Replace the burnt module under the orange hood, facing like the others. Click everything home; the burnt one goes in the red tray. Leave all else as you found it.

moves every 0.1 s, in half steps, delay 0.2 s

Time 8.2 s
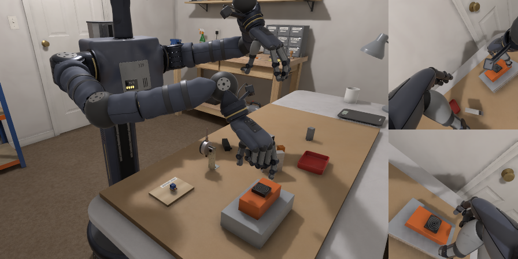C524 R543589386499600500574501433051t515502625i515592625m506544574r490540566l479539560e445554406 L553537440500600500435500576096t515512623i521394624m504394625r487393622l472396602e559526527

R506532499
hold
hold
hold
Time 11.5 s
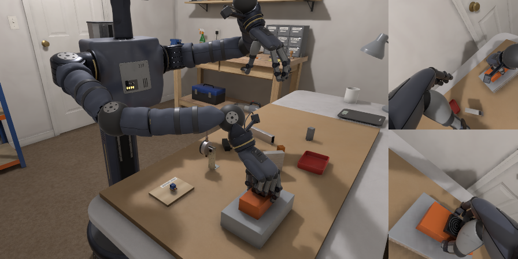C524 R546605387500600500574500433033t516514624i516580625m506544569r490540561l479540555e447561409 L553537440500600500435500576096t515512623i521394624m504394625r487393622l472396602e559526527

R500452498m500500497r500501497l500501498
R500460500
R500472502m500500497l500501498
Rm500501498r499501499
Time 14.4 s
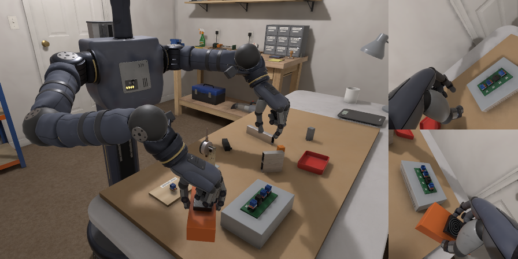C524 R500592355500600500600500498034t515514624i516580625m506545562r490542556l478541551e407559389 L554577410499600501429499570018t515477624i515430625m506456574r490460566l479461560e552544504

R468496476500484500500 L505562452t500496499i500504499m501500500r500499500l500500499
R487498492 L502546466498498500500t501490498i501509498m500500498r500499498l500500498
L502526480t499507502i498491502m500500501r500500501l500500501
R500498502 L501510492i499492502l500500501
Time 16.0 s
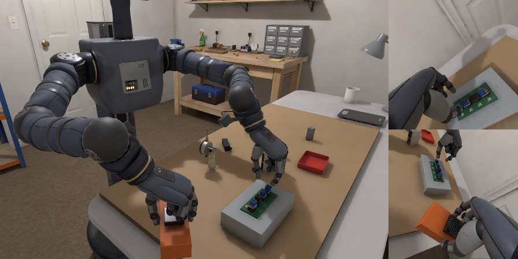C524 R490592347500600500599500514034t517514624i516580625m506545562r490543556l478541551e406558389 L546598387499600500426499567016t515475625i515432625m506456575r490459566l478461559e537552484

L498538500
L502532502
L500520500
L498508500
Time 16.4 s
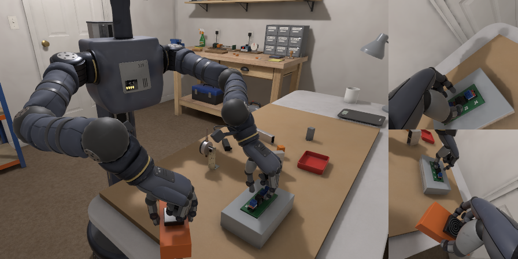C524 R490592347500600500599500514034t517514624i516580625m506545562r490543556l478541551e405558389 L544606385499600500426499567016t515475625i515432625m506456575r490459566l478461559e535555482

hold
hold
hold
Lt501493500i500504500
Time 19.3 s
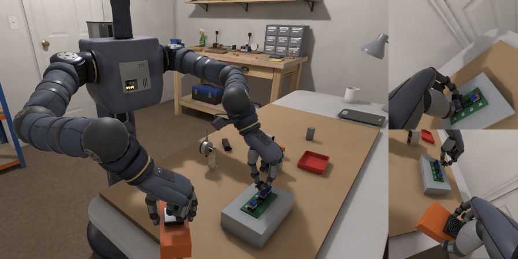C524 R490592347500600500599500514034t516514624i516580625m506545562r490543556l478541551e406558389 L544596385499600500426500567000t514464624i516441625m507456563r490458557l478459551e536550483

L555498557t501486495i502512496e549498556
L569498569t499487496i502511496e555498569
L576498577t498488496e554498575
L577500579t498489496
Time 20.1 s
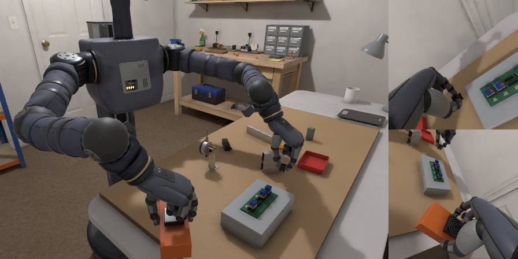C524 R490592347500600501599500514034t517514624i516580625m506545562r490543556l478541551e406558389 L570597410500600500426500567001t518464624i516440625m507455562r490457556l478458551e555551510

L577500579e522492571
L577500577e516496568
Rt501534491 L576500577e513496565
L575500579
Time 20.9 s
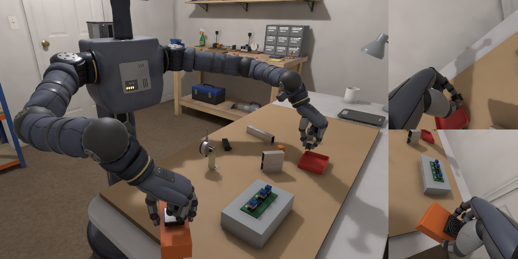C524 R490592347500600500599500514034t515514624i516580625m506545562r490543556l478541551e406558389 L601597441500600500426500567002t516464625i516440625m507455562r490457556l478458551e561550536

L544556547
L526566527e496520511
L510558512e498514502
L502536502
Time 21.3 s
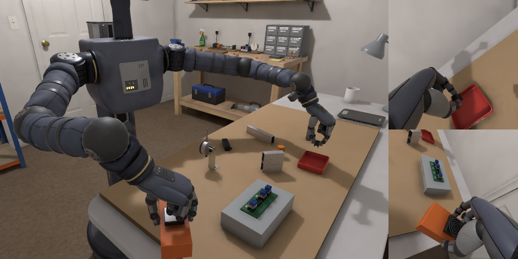C524 R490592348500600500599500514034t515514624i516580625m506545562r490543556l478541551e406558389 L615605455499600500426499567002t516464625i516440625m507455562r490457556l478458551e561554544

L498516500
L500502500
hold
hold
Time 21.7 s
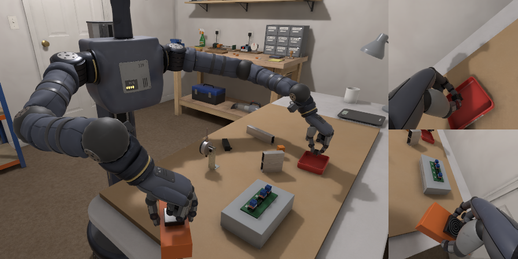C524 R490592347500600500599500514034t515514624i516580625m506545562r490543556l478541551e405558389 L616612456500600500426500567002t516464625i516440625m507455562r490457556l478458551e560555543

L498512500
L498526500
L500536500
L500540500
L500532500
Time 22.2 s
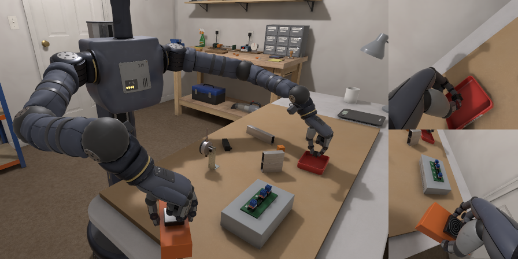C524 R490592347500600500599500514034t515514624i516580625m506545562r490543556l478541551e406558389 L615616456500600500426500567002t516464625i516440625m507455562r490457556l478458551e560557543

L500522500
Rt503534491 L500510500
hold
hold
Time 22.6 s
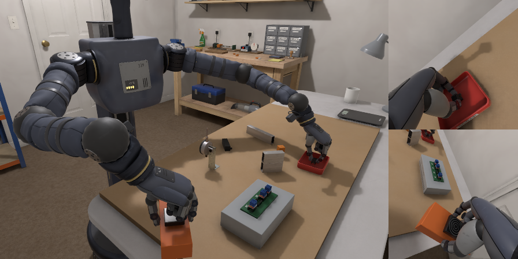C524 R490592347500600500599500514034t515514624i516580625m506545562r490543556l478541551e406558389 L616622456499600500426500567002t516464625i516440625m507455562r490457556l478458551e559559542

Lt500494498i500505498
L500502502t501500500i500501500
Lt500502500i500499500
L500496500t500503500i500497500
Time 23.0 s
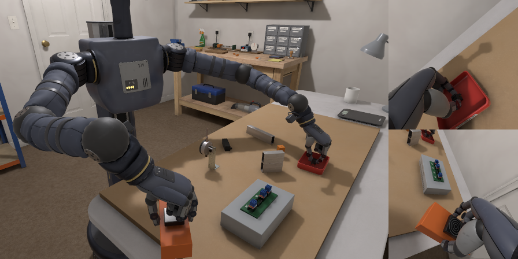C524 R490592347500600500599500514034t515514624i516580625m506545562r490543556l478541551e406558389 L615622456500600500426500567002t516465625i516440625m507455562r490457556l478458551e559560542

L500482500t500504500i500496500
L500460500500498500500t500509500i500492500m500500502r500501502l500501501
L500432500500490500500t499508500i499495500m500503504r500504504l501503503
L496412499500480498500t499505500m500501508r500501505l501502505
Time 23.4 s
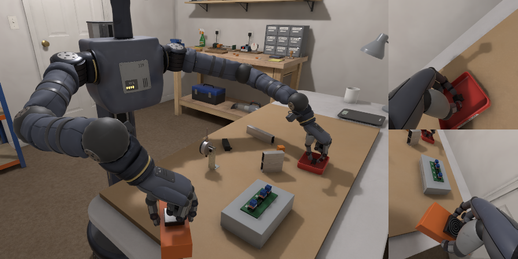C524 R490592347500600500599500514034t515514624i516580625m506545562r490543556l478541551e406558389 L616618456500600500425500566010t516470625i516435625m507455563r490457556l478459551e560558543

L487404496500464498500m500502508r500503505l500501503e506460499
L471408491502450500500m500500503r500500506l500500502e508458481
Re498494498 L439434479502450500500m500500502l500500502
L410462469502460500500m500500502
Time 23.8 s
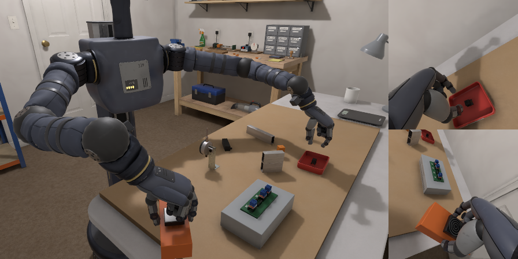C524 R490592348500600500599500514034t515514624i516580625m506545562r490543556l478541551e406558389 L613599455500600500411500546015t515475625i515432625m507458571r490460562l478461555e561550542

L395480465502468500500m500499504r500500502
L393484464502470500500m500500502l500500502
L391486464502472500500m500499501
L391486464502472500500m499499501
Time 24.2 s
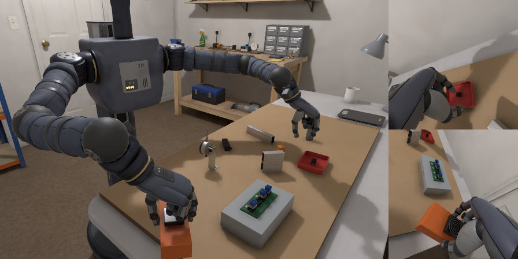C524 R490592347500600500599500514034t515514624i516580625m506545562r490543556l478541551e405557388 L592593449500600500402500521015t515475625i515432625m507457573r490460566l478461557e561549535

L391486464502472500500l501500501
L389486464502472502500e484494422
L389488464504472503500e479474415
L389490464504472501500e475458414
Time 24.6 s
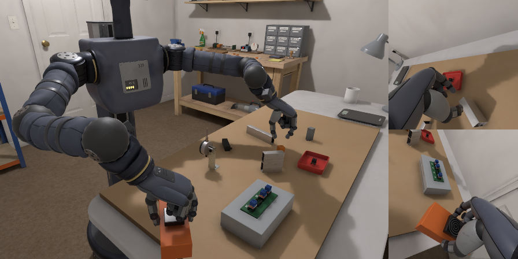C524 R490592347500600500599500514034t515514624i516580625m506545562r490543556l478541551e405557388 L570590441500600500400500501016t515475625i515432625m506456574r490460566l479461559e559549521

Rt504534491e500504500 L391496464502472500500e467450411
Re500502500 L391500464502472502500e459450411
L391502464502472502500e449450410
L390508466502472500500e441452412
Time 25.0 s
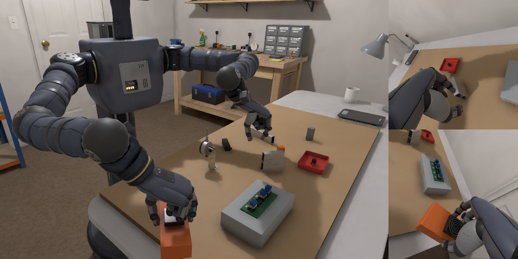C524 R490592347500600500599500514034t516514624i516580625m506545562r490543556l478541551e405558389 L547588434500600501402500480016t515475625i515432625m506456574r490460566l479461559e552539503

L391510464502472500500e432458415
L393512464502472502500e425460419
L395514465502472502500e416460424
L394516467500472502500e416486428
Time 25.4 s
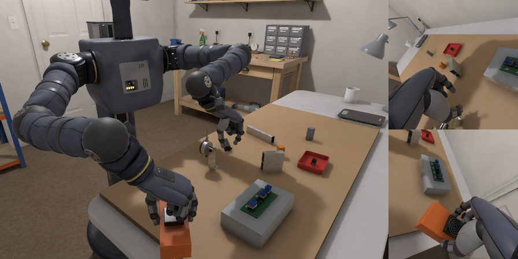C524 R490592347500600500599500514034t517514624i516580625m506545562r490543556l478541551e405558389 L523590427499600503408500460016t515475625i515432625m506456574r490460566l479461559e538530484

L392516466500474502500e420524435
L394516467500472502500e419536441
L398522467502468500500e406526444
L404530470500468500500e407526453
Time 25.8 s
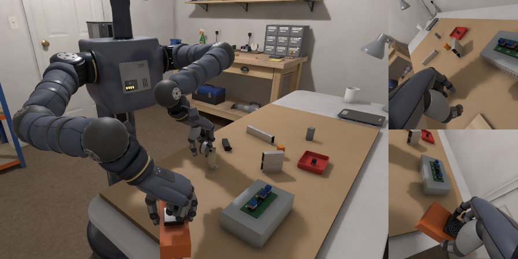C524 R490592347500600500599500514034t517514624i516580625m506545562r490543556l478541551e405558389 L501594419498600503419500442016t515475625i515432625m506456574r490460566l479461559e520532470

L423552476500480502500e427546466
L448568484500492502500e451558479
L475566491e471556491
L492550497e492548501
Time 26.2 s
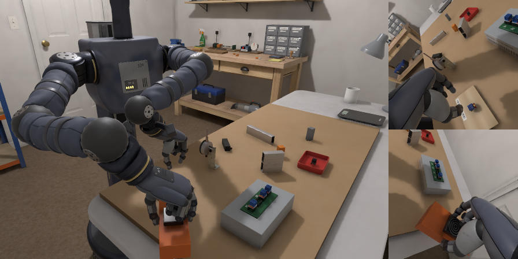C524 R489592347500600500599499514034t517514624i516580625m506545562r490543556l478541551e405558389 L484604414497600503429500430016t515475625i515432625m506456574r490460566l479461559e503540462

L500526500
hold
hold
hold
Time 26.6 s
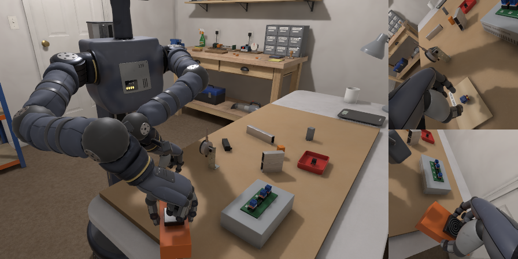C524 R490592347500600500599500514034t517514624i516580625m506545562r490543556l478541551e405558389 L483611414497600503429500430016t515475625i515432625m506456574r490460566l479461559e502547462

Rt501534491 L504512503
L508524503500498500500
L508532503e505532507
L504532503e499534504
L502532502e497526504
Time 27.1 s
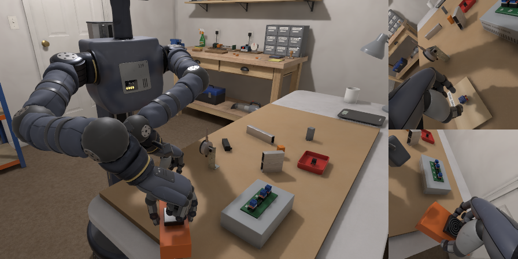C524 R490592347500600500599500514034t516514624i516580625m506545562r490543556l478541551e405558389 L484614414497600503429500429016t515475625i515432625m506456574r490460566l479461559e502550463

L500526500e495522503
L500514500
hold
L500500502
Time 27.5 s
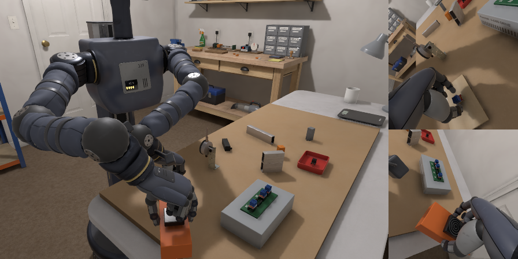C524 R490592347500600500599500514034t516514624i516580625m506545562r490543556l478541551e405557389 L484621414497600503429500429016t515475625i515432625m506456574r490460566l479461559e501555463

hold
Lt500495500i500503501
Lt500494500
Lt500494500i500504500
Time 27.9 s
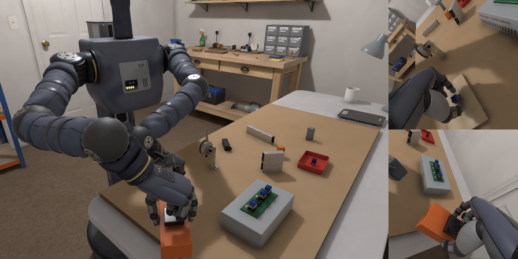C524 R490592347500600500599500514034t516514624i516580625m506545562r490543556l478541551e405558389 L484621414497600503429500429016t515475625i515432625m506456574r490460566l479461559e502555463

L500498500t500495500i501507500
Lt500495500i501507500
Lt499495500
L498500500t499495500i500507500
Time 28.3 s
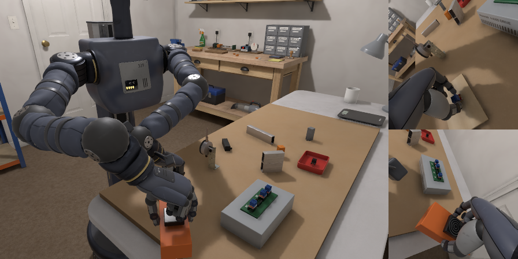C524 R490592347500600500599500514034t516514624i516580625m506545562r490543556l478541551e405558389 L484621414497600503429500429007t515468625i515436626m506456574r490460566l479461559e502555463

Lt500497499i500505499
Lt501493497i501509496m500500498r500500498l500500499
Lt502488496i502513495m501500497r500500497l500500497
Lt502487496i502511496
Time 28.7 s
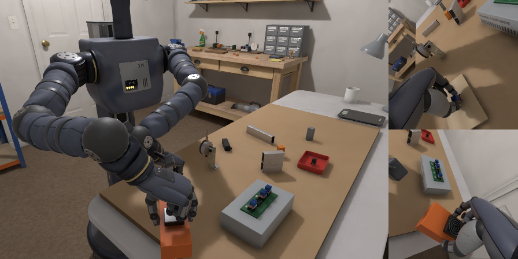C524 R490592347500600500599500514034t516514624i516580625m506545562r490543556l478541551e405558389 L484620414497600503429500429003t515466625i515441627m506456574r490460566l479461559e501555463

L502502500t502487496m500500497r500500497
L500504500i502511496m500500497r500500497l501499498
Lm500500497l501499498
Li502512496m500500497r500500497l501499498
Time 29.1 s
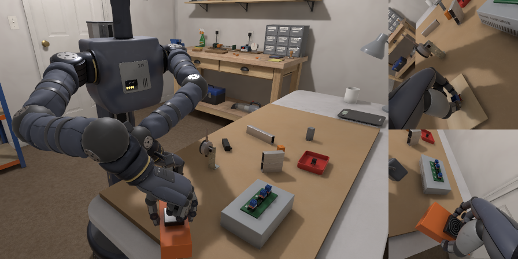C524 R490592347500600500599500514034t516514624i516580625m506545562r490543556l478541551e405557389 L484621414497600503429500429002t515465624i516441626m506456571r490460563l479461556e501555463

Lm500500497r500500497l500500498
hold
L500500502m500500497r500499497l500500498
L500486500
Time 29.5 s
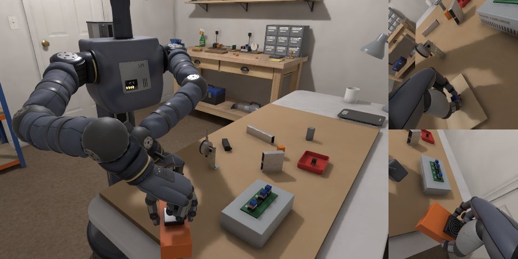C524 R490592347500600500599500514034t516514624i516580625m506545562r490543556l478541551e405558389 L484621414497600503429500429002t515465624i516441626m506456567r490460559l479460553e501555463

L502466500
L502438500500510500500m500499497r499499499l500499499e515448497
L502418500502524500500e518422499
Re500500500 L510408500504538501500e524414504
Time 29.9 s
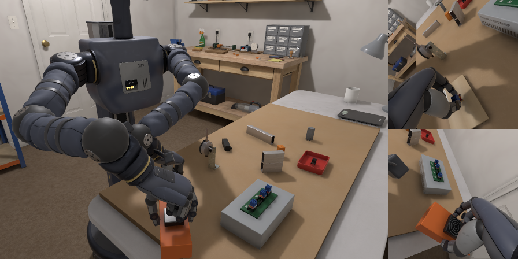C524 R490592347500600500599500514034t516514624i516580625m506545562r490543556l478541551e405558389 L484616414497600503429500430002t515465624i516441626m507456565r490459557l479460552e503550463

L525410496506548503500r500499499l500499499e530420512
L552436493506554503500e549452521
L577468492506556501500e560476527
L593490490506556501500e569496533
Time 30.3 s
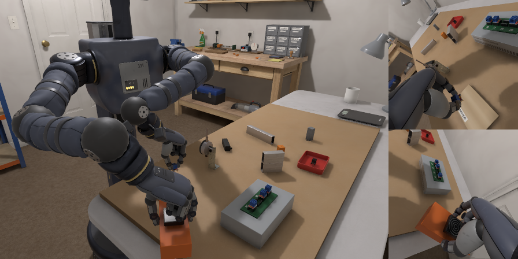C524 R489592347500600500599499514034t516514624i516580625m506545562r490543556l478541551e405558389 L488597414497600506411500454002t515465624i516441626m507455562r490458556l478458551e510535465

L602498486504554499500e572504540
L601502480504554499500e564506538
L599500469504554499500e553502534
L593500458504554499500e538492527
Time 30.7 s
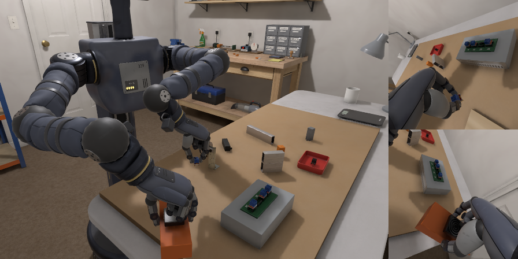C524 R490592347500600500599500514034t516514624i516580625m506545562r490543556l478541551e405558388 L508595411501599510400501493002t515465624i516441626m507455562r490458556l478458551e525535473

L587500447505554497500e527500521
L581500435505554497500
L576502428503554496500
L570502427501554496500
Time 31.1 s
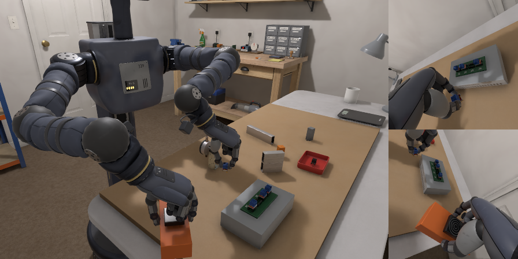C524 R490592348500600500599500514034t516514624i516580625m506545562r490543556l478541551e405558389 L527595401507599514405502532002t515465624i516441626m507455562r490458556l478458551e531535477

L563506432501550496500
L543526451500534498500
L523546474498516500500
L506548489498504500500
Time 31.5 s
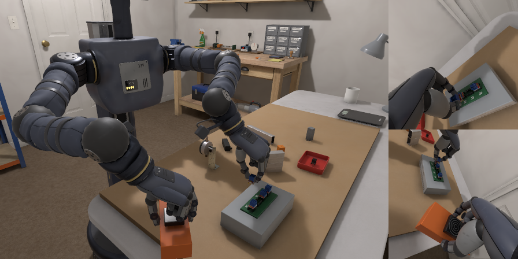C524 R490592347500600500599500514034t516514624i516580625m506545562r490543556l478541551e405558389 L542596387514598513424502564002t515465624i516441626m507455562r490458556l478458551e529539476

L501536496
L496520499
hold
L500500500498500500500
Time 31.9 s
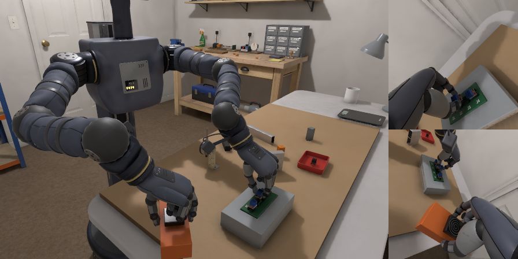C524 R490592347500600500599500514034t516514624i516580625m506545562r490543556l478541551e405558389 L544605384514598512426502567002t515465624i516441626m507455562r490458556l478458551e528544475

hold
hold
L500502502e500492500
L498504502
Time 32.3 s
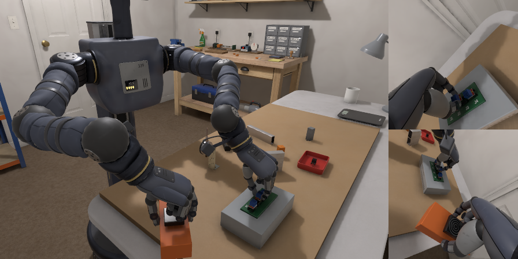C524 R490592347500600500599500514034t516514624i516580625m506545562r490543556l478541551e405558389 L544605384514598511426503567002t515465624i516441626m507455562r490458556l478458551e528544475

L498504502
L498504502
L500504500
L500504500
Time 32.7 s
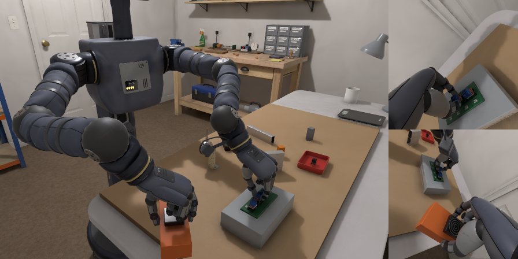C524 R490592347500600500599500514034t516514624i516580625m506545562r490543556l478541551e405558389 L544606384514598511426503567002t515465624i516441626m507455562r490458556l478458551e528544475

L498502500
L498502498
L497502495498502502500t503488496r500499500
L498502498495502503500
